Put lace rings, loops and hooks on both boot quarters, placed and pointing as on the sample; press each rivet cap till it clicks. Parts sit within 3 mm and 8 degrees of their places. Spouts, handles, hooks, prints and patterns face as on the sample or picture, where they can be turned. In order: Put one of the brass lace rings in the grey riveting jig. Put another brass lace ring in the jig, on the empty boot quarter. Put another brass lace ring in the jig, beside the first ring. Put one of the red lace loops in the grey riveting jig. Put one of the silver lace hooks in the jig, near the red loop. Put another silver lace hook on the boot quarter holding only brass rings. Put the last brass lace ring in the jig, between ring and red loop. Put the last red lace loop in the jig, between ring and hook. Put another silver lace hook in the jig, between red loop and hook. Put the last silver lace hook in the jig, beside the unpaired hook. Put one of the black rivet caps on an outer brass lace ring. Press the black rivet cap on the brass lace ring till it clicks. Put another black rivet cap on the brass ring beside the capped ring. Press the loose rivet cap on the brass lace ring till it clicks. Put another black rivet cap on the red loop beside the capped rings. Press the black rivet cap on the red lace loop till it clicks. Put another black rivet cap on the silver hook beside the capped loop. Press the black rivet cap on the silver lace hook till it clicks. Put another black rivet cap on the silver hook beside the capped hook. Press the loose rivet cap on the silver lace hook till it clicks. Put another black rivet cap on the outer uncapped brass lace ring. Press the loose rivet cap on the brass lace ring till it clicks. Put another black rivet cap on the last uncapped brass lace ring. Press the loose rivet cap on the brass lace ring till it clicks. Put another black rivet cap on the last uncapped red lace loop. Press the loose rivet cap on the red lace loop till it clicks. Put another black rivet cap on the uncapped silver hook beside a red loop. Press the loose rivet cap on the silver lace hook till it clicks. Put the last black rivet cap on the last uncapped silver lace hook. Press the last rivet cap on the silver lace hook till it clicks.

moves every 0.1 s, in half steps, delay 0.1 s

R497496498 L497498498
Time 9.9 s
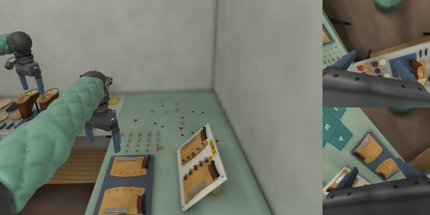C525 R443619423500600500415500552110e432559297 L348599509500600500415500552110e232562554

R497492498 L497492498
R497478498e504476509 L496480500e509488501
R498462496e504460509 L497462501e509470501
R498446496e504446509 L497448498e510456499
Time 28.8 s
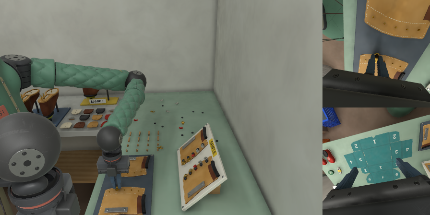C525 R452599313500600500500500600110e338539257 L447671431500600500600500499009e455608557

hold
hold
hold
L499496502500502500510
L499496502500502500506
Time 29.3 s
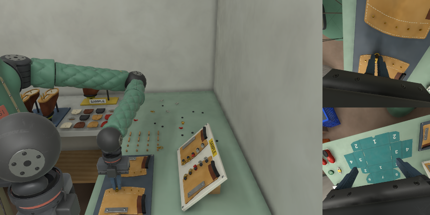C525 R452599313500600500500500600110e338539257 L447672431500600500600500500009e455608557

L499498502500500500500
hold
hold
hold
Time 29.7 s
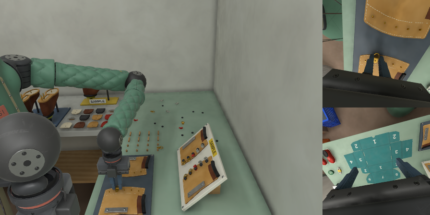C525 R452599313500600500500500600110e338539257 L447672431500600500600500499015e455608557

L498488503
L498474503
L504462512500494500500
L516460531500482500500
L531464560500468500500e482478555
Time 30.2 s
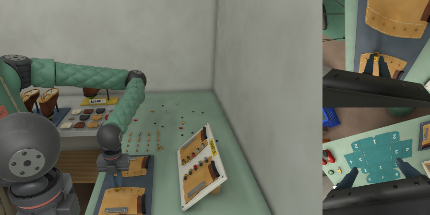C525 R452599313500600500500500600110e338539257 L447667432500600500600500501015e455606558

L543474582500456500500e469482575
L553484600500444500500e457488591
L558494607500440500500e450494591
L563498613500436500500
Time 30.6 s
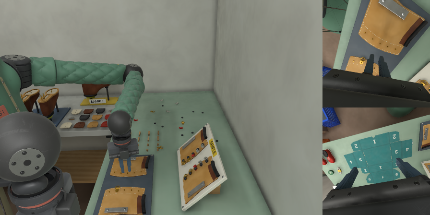C525 R452598313500600500500500600110e338538257 L456662447500600500595500530015e449602573

L563496613500436500500
L562498612500436500500
L565498614501436498500
L562500612501438498500e449488562
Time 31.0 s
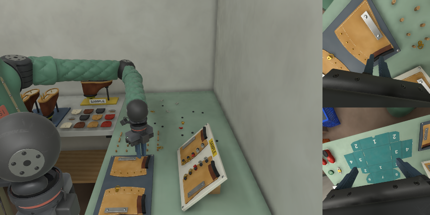C525 R452599313500600500500500600110e338539257 L470662470500600500572500570015e437601592

L559500608500440500500
L550504593500448500500
L544512580500454500500
L534520562501468498500
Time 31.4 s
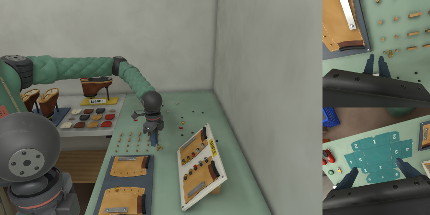C525 R452598313500600500500500600110e338539257 L483663492499600500536500593015e426599605

L522526544501484498500
L512528526500494500500
L504520512500498500500
L500512504
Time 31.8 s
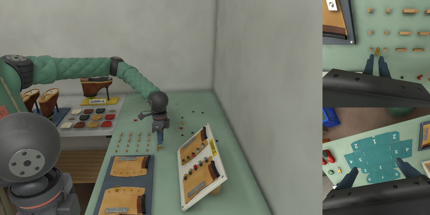C525 R452599313500600500500500600110e338539257 L488668502499600500521500598015e421601608

L499508502
hold
hold
hold
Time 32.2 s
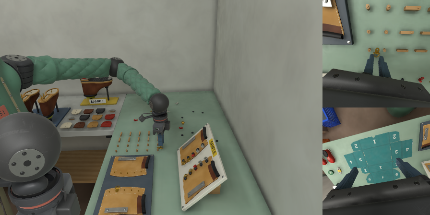C525 R452599313500600500500500600110e338539257 L489671502500600500521500598015e421602608

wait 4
L499502502500498500500
L499506502
L499512502500498500500
L499514502e507504493
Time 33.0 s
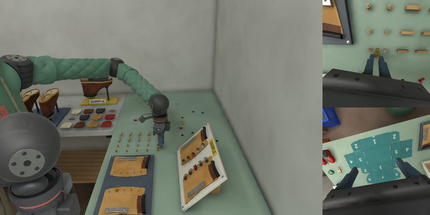C525 R452599313500600500500500600110e338539257 L489672502499600500520500598015e421603608

L497514501
L497512501
L497510501
L499506502
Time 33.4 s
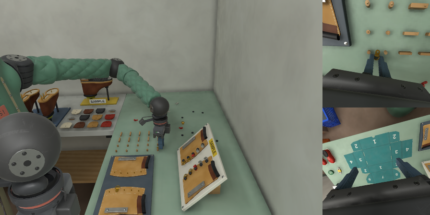C525 R452599313500600500500500600110e338539257 L488675502499600501519500598015e421603608

hold
hold
hold
L499502502500498500485
hold
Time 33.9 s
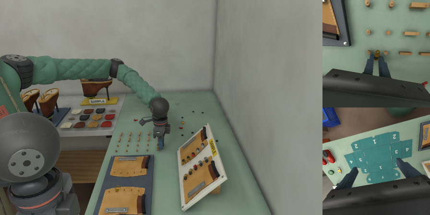C525 R452599313500600500500500600110e338539257 L489675502499600500519500598015e421604608

hold
hold
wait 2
L499494502
L499482502
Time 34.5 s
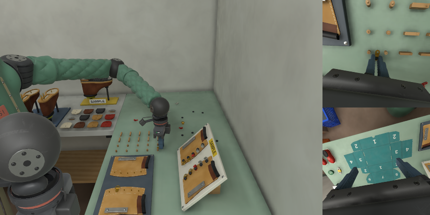C525 R452599313500600500500500600110e338539257 L489675502499600500519500598009e421604607

L493462496499504497500
L484448488498512499500
L469446471500524500500
L452454453500538500500e523486482
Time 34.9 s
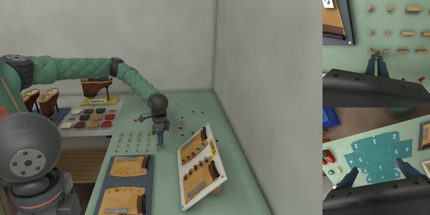C525 R452599313500600500500500600110e338539257 L488669501500600500522500597009e421601608

L439468435500552500500e530490474
L428482424500560500500e537500464
L423494420500562500500e540506459
L419496418500566500500e543508454
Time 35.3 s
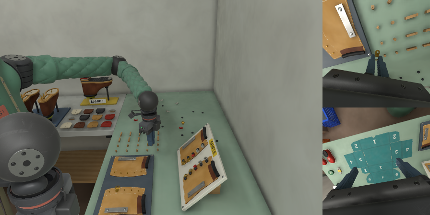C525 R452599313500600500500500600110e338539257 L476662488500600500554499584009e426599604

L423496420499566502500e544506452
L419498415499566502500
L423498420500562500500
L427498425500560500500
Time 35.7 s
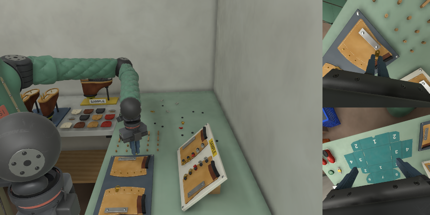C525 R452598313500600500500500600110e338539257 L459662471500600500587500550009e435600594

L434498432500554500500
L444498443499546502500
L452498453499536502500
L460498463500524500500
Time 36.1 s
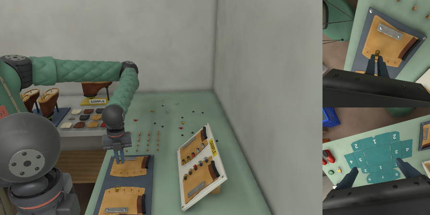C525 R452599313500600500500500600110e338539257 L445662457500600500599500513009e444602582

L473502476500514500500
L488508490
L496510500
L498508503
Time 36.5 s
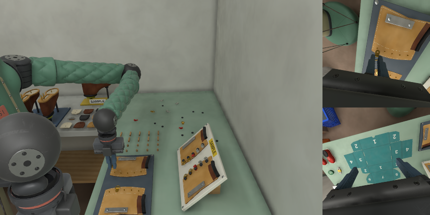C525 R452599313500600500500500600110e338539257 L440663451500600500600500500009e447604576

hold
hold
hold
hold
hold
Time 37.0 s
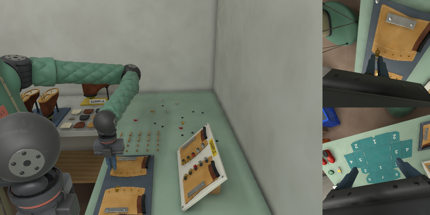C525 R452599313500600500500500600110e338539257 L440664451500600500600500500009e447604576

L499498502
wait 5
L499508502
L497518501500502500500
L497524501
L499522502e500508496
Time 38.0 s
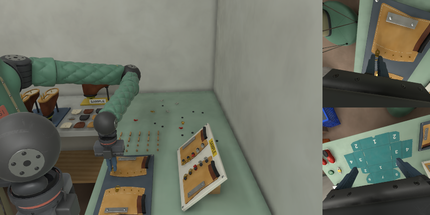C525 R452599313500600500500500600110e338539257 L440666451500600500600500500009e446606576

L499516502
L499510502
L497508501
L497506501
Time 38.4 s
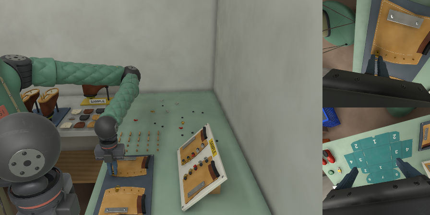C525 R452599313500600500500500600110e338539257 L440670451500600500600500500009e446607576

hold
hold
L498498503
hold
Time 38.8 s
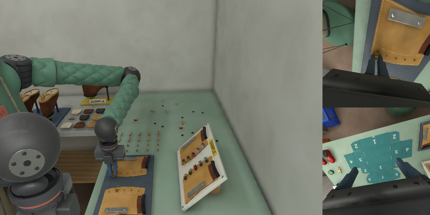C525 R452599313500600500500500600110e338539257 L440672451500600500600500500009e446608576

hold
hold
L497498501500500500510
L497498501500500500506
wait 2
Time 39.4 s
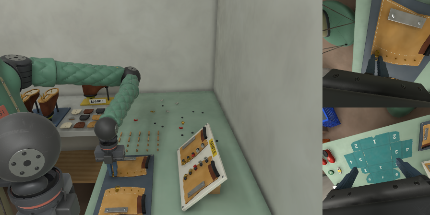C525 R452599313500600500500500600110e338539257 L440672451500600500600500500017e446608576

L499490502
L499474502
L506464513
L519460531
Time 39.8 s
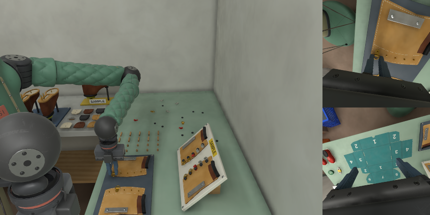C525 R452599313500600500500500600110e338539257 L440670451500600500600500500015e446607576

L534464555
L549474576498502499500
L562484593
L568492602e444470578
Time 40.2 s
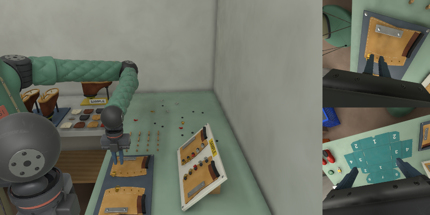C525 R452599313500600500500500600110e338539257 L447663461500600500600500499015e441601587

L572496607e443470571
L574498611e441474567
L573498610501502498500
L573496610
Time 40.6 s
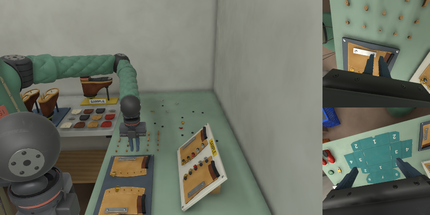C525 R452598313500600500500500600110e338539257 L462662482500600500600500499015e428595603

L573498610
L573498610
L571498609e465484530
L572496607500502500500
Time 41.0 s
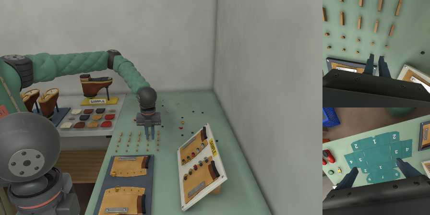C525 R452598313500600500500500600110e338539257 L478662505500600500600500498015e416591614

L574496611
L574498611
L573498610
L573498610e495490504
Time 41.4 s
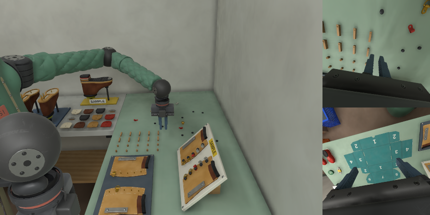C525 R452599313500600500500500600110e338539257 L494662527500600500600500497015e409589620

L569500605
L566500601501502498500
L560506592
L551512577
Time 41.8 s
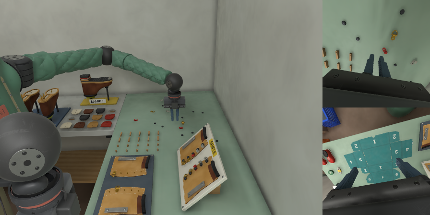C525 R452599313500600500500500600110e338539257 L509663549500600499600500496015e407587622

L538520560
L525526539
L514528523
L505522510
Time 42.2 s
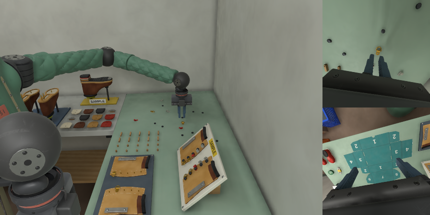C525 R452598313500600500500500600110e338539257 L518667562500600500600500496015e408589621

L501512503
L498506499
hold
L497500501e511498493
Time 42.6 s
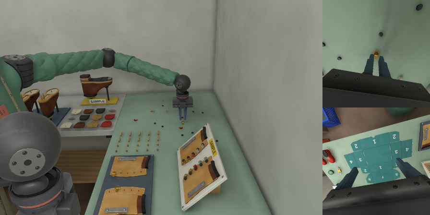C525 R452598313500600500500500600110e338539257 L519670563500600500600500496015e408591621

hold
hold
hold
hold
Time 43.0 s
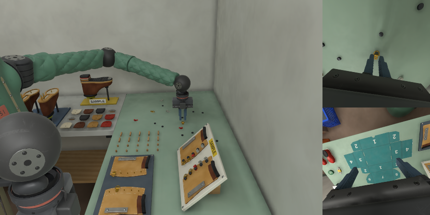C525 R452598313500600500500500600110e338540257 L519671563500600500600500496015e408590621

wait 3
L497506501
L498514499500498500500
L500518500
L499518502500498500500
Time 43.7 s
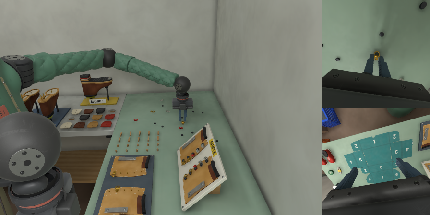C525 R452598313500600500500500600110e338540257 L519673563500600500600500497015e408590620

L497514501
L497508501
L499502502
hold
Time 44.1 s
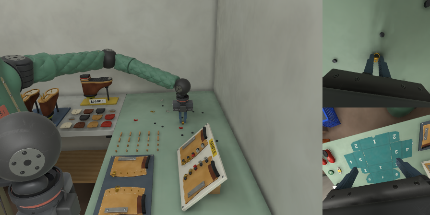C525 R452598313500600500500500600110e338539257 L519675563500600500600500497015e409592620

hold
L499502502500500500485
hold
hold
hold
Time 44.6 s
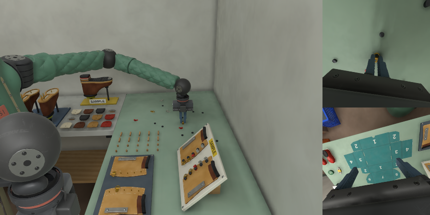C525 R452599313500600500500500600110e338539257 L519675563500600500600500497009e409592620

L496500502
L496488502
L494470498
L488452485
L478444467
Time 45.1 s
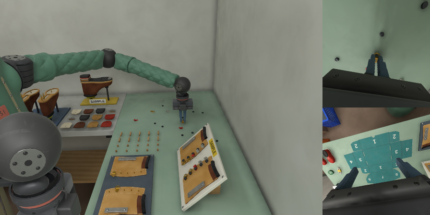C525 R452599313500600500500500600110e338539257 L518672562500600500600500497009e408591620

L465448440e507486497
L451458417e510486495
L440478400e515494491
L433490389
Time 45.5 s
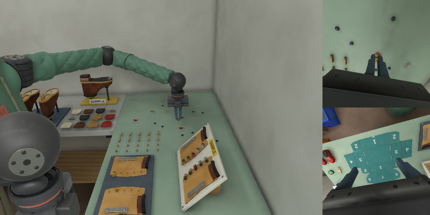C525 R452598313500600500500500600110e338539257 L510663549501600500600499497009e408587621

L432496383
L432498383499498502500
L432498386e536512473
L430498382e546510465
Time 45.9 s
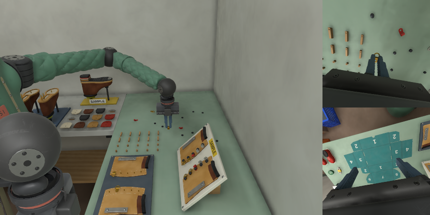C525 R452599313500600500500500600110e338539257 L496662525500600501600500498009e411589618

L432498386e548512462
L431500385e551518457
L431498385e555518450
L430500387500498500500e560520443
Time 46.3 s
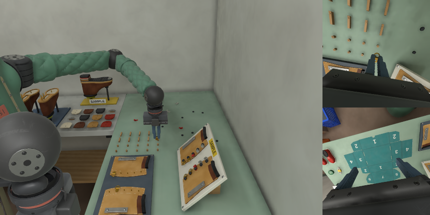C525 R452598313500600500500500600110e338539257 L482662500500600500600500498009e420591611

L432498386e563520438
L432498383e566522428
L429498384e567526420
L429496384e567524417
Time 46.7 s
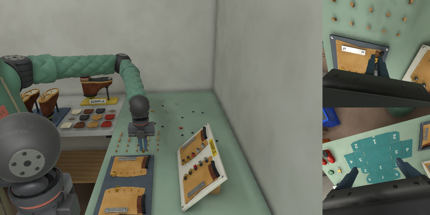C525 R452599313500600500500500600110e338539257 L467662476500600501600500499009e432594599

L432498386e567524405
L431498385e566526400
L434498392e560526398
L438498397497498501500e552524398
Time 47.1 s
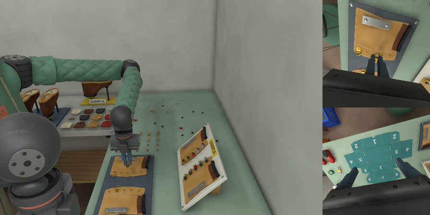C525 R452599313500600500500500600110e338539257 L453662452500600501600500499009e446599580

L445498411
L454496426
L462496440500500500500
L471498456
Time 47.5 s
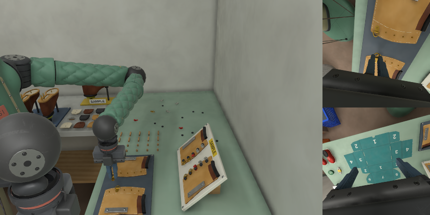C525 R452599313500600500500500600110e338539257 L442662434500600500600500500009e455603561

L483504478
L494510494
L499510502
hold
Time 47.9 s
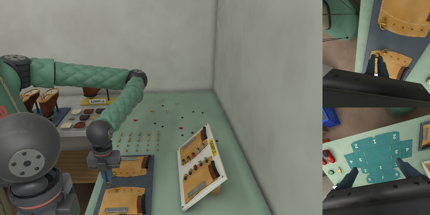C525 R452599313500600500500500600110e339538257 L440664430500600500600500500009e457605554

L499500502
hold
hold
hold
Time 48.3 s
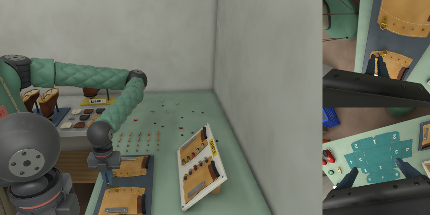C525 R452599313500600500500500600110e338539257 L440664430500600500600500500009e457606554

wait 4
L496508502
L496520502
L496524502
L499520502
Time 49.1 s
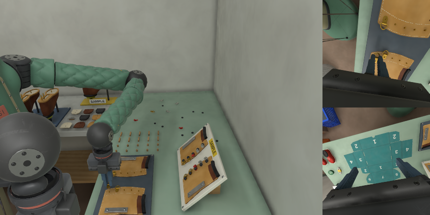C525 R452599313500600500500500600110e338539257 L440667430500600500600500500009e456607554

L499516502
L499512502
L499508502
L499506502
